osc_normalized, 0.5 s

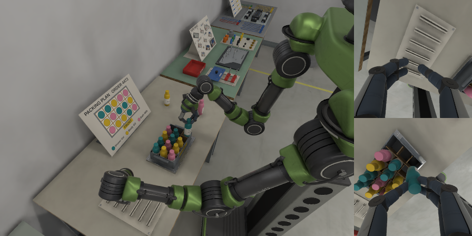R 450 -192 208, -3 -3 -100, -84 -55 4, 15, tips 0 -15 144, 12 17 146, -12 16 146. L 639 243 170, 0 0 -100, 6 -100 0, 19, tips 0 19 145, 12 -17 147, -12 -18 147. Base. Camera 411 588 1018, 9 -70 -71, -98 -17 4

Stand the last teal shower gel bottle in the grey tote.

[0.052, 0.071, -0.010, 0.000, 0.002, 0.008, 0.99, 0.000, 0.000, 0.000, 0.000, 0.000, 0.000, 0.000, 0.000, 0.000, 0.000, 0.001, 0.000, 0.000, 0.000, 0.000, 0.70, 0.000, 0.000, 0.000, 0.000, 0.000, 0.000, 0.000, 0.000, 0.000, 0.000, 0.000, 0.000]
